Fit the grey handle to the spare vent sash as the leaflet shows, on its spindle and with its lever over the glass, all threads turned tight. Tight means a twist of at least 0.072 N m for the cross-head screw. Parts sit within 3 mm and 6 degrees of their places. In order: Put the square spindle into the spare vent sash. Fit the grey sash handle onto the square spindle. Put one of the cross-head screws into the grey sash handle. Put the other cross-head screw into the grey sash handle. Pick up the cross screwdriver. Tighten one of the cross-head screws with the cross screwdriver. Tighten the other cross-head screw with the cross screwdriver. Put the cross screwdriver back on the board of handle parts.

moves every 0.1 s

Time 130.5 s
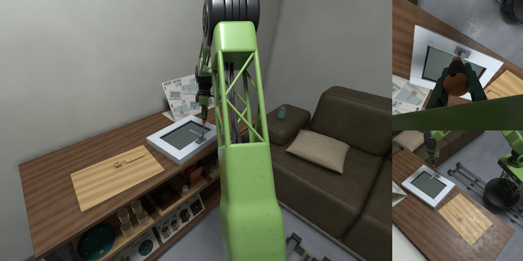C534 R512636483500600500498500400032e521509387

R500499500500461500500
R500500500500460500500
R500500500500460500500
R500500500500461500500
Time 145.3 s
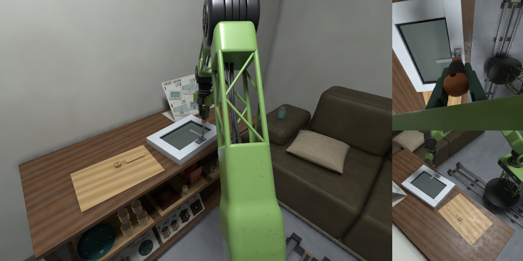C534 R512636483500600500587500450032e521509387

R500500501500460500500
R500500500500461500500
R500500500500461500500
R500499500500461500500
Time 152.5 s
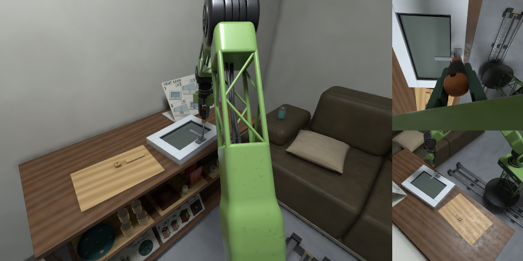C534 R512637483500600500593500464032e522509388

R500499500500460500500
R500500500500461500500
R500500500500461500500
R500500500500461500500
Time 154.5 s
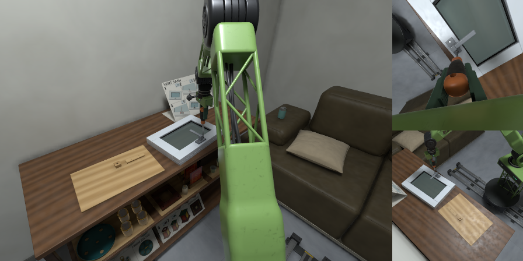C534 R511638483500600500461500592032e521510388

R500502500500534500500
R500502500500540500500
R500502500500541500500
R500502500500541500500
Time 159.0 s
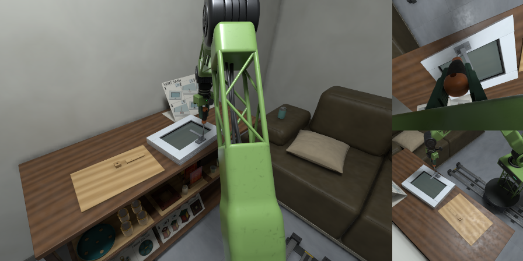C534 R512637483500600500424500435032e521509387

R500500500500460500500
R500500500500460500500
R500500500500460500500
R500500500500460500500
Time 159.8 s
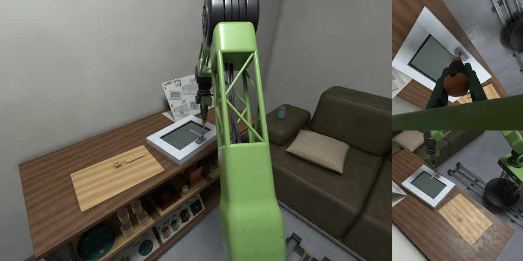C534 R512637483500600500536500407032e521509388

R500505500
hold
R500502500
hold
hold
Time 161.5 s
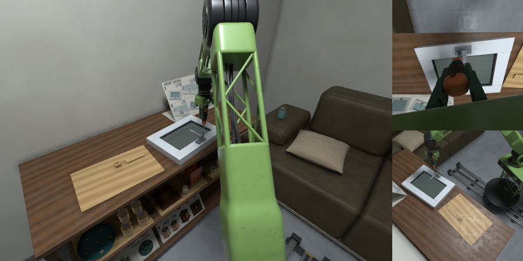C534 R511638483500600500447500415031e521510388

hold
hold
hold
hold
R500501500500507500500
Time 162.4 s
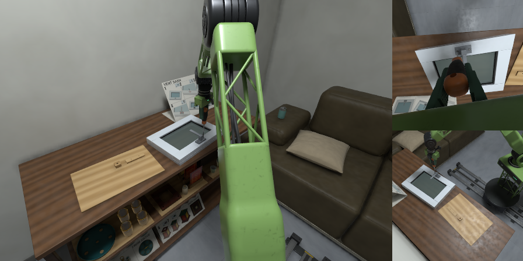C534 R511638483500600500439500421031e521510388

hold
R500502500500503500500
hold
hold
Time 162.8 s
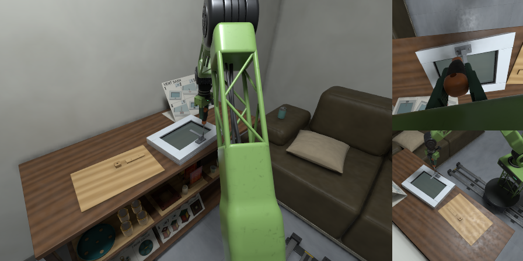C534 R511638483500600500438500422031e521510388

R500501500500498500500
R500498500500494500500
R500487500
R500475499499496500500
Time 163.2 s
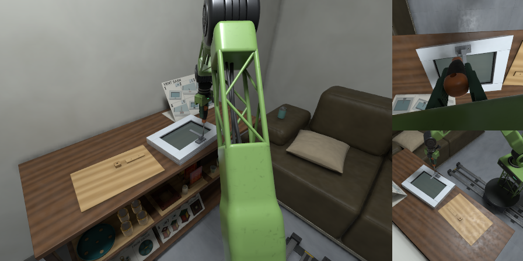C534 R511634483500600500442500418032e521509387

R499468493492487502500
R499469486484477505500
R498476479481471506500
R497484474480470506500
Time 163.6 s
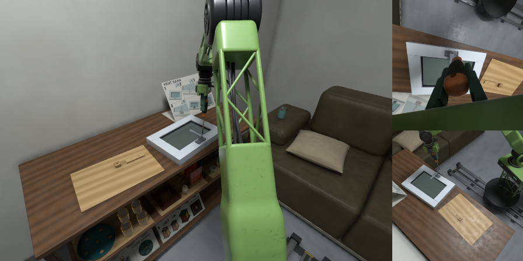C534 R511622476497597477475477406032e522508387

R497491475481472505500
R499496479483476504500
R499498483487481503500
R499499488490486503500
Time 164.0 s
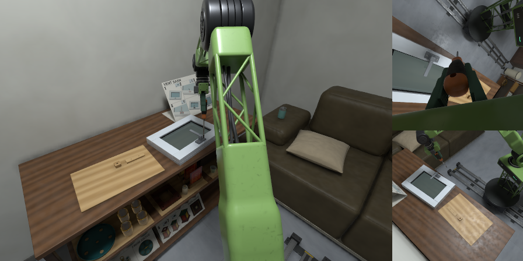C534 R510620467503590456508456410031e520512391

R500500493494492502500
R500501498
hold
hold
B500500501
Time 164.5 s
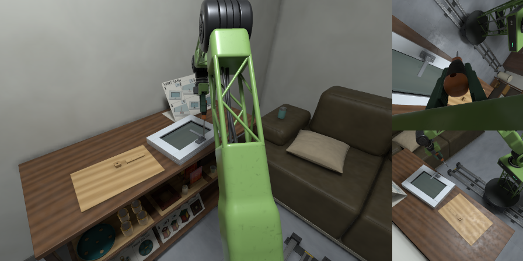C534 R510620466504588453513453413031e519514392

B500500507
B500500519
B500500533
B500500545
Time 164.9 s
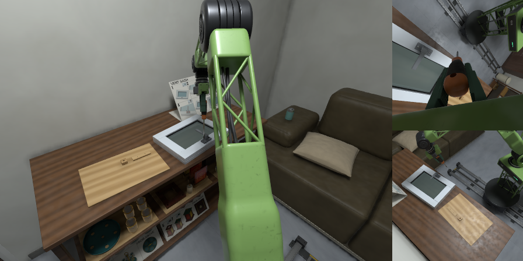C534 R510620466504588453513453413031e519514392

B500500555
B500500563
B500500569
B500500572
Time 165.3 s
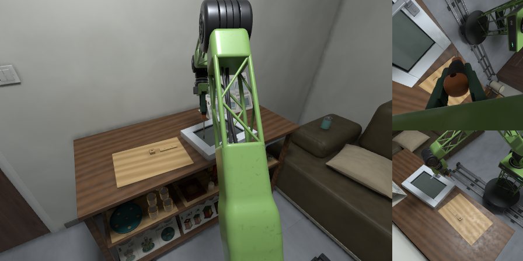C534 R510620466504588453513453413031e519514392

B500500573
B500500571
B500500566
B500500559
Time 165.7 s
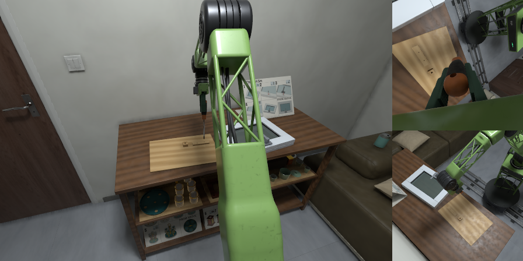C534 R510620466504588453513453413032e519514392

B500500549
B500500538
B500500526
B500500512
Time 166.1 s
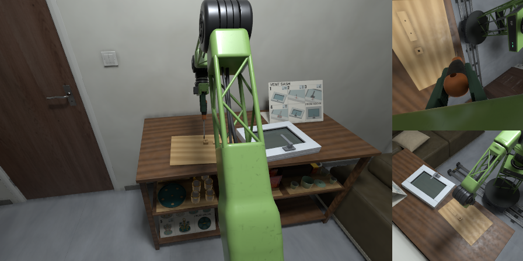C534 R510620466504588453513453413031e519514392

hold
hold
hold
hold
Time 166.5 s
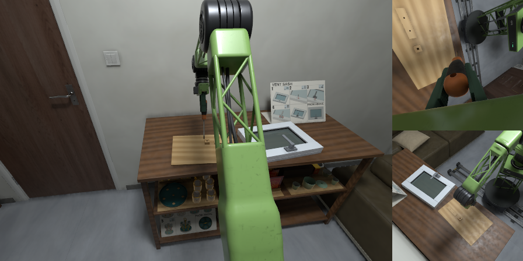C534 R510620466504588453513453413031e519514392

R500500495496494501500
R500501489491486503500
R499505486487479504500
R499508484483474504500
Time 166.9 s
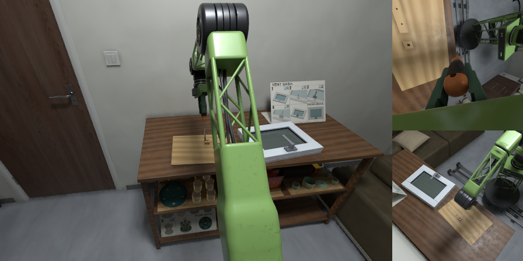C534 R510621462511583445531445423031e517516395

R500512485481471505500
R500514487480470505500
R501515489480470505500
R501517492480470505500
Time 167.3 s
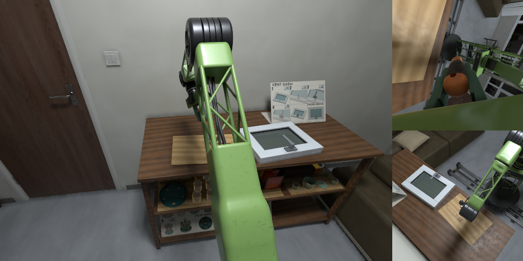C534 R510627456533566433563431463031e508525402

R502518493480470505500
R502518495480469505500
R502518496480469506500
R501518497481469506500
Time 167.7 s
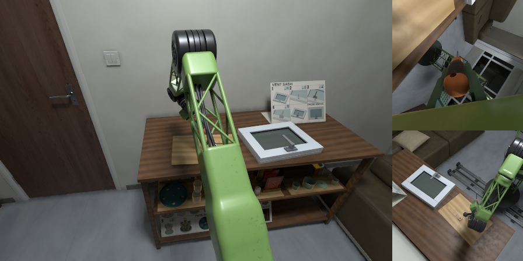C534 R511635453559550437574434517031e498532406

R501519498481469505500
R501520499481469505500
R501521500480469506500
R501521500481470506500
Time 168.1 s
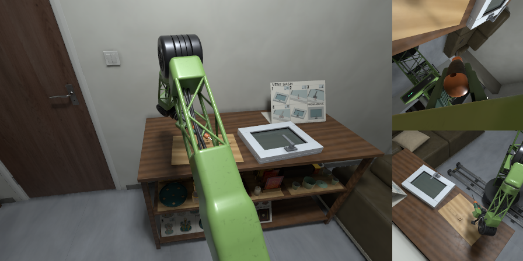C534 R512644453581539457558453567031e487535405

R501523501481470506500
R501525501481469506500
R499526501482470506500
R499527501483473505500
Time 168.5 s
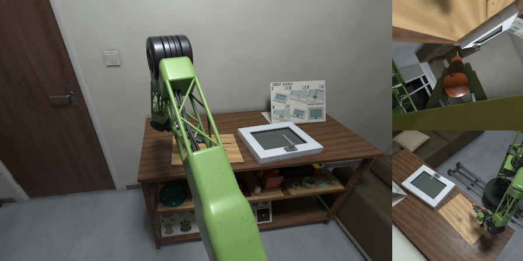C534 R512654454591538486523481596031e480535402

R500526502485477505500
R499525502488481504500
R499521500493489502500
R499519500498496501500
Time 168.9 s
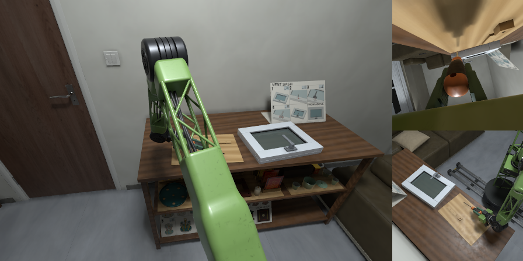C534 R512665454591542504496500600031e476537402

R498519500
R495520499
R494521499
R495520500
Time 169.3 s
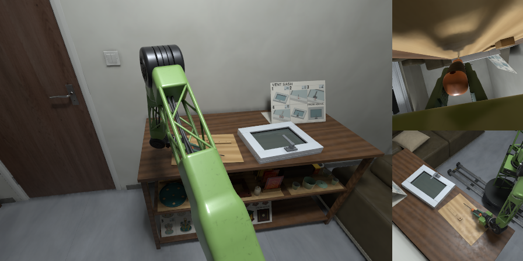C534 R510674454591541505495500600032e473544406

R496518500
R497516500
R499509500
hold
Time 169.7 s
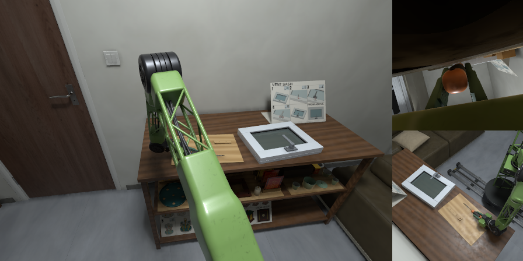C534 R509680454591541504495500600032e471549408

R500500500
hold
R500501500499499501513
hold
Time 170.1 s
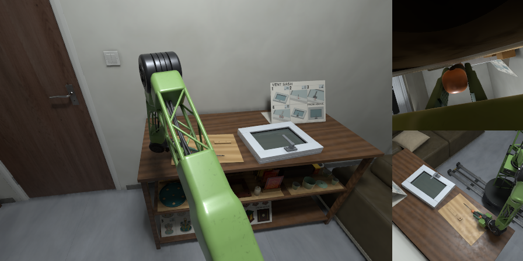C534 R509680454591542505495500600034e471548408

R500500500500500501500
hold
R500498500
R500489500
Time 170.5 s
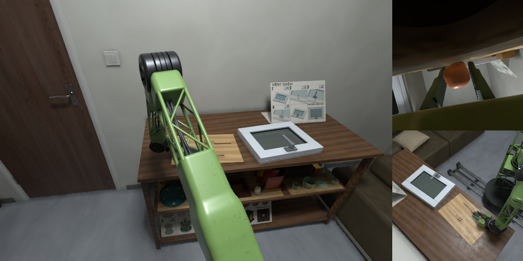C534 R509680454591542505495500600045e472548408

R499477500
R496465500
R493459500
R490460499
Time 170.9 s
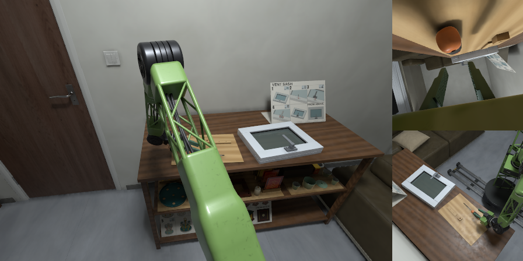C534 R507666454590543505495500600045e473537401

R487465499
R487474500
R490481500
R494490500
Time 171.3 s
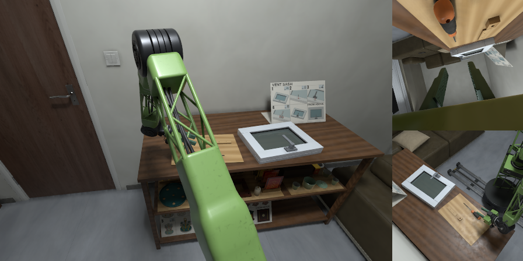C534 R502654454590543505495500600045e473530394

hold
hold
hold
hold
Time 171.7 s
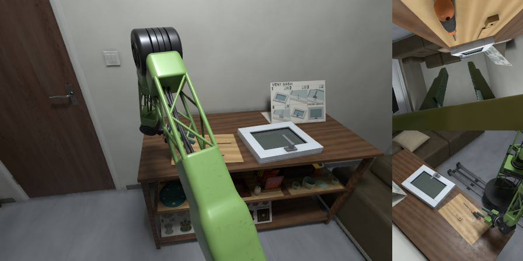C534 R501653454590542505495500600045e473529394

hold
hold
hold
hold
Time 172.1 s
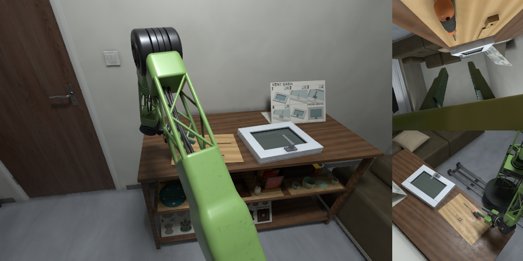C534 R501653454590542505495500600045e473529394

hold
hold
hold
hold
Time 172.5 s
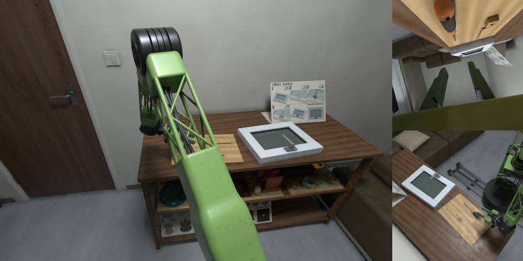C534 R501653454590542505495500600045e473529394

done
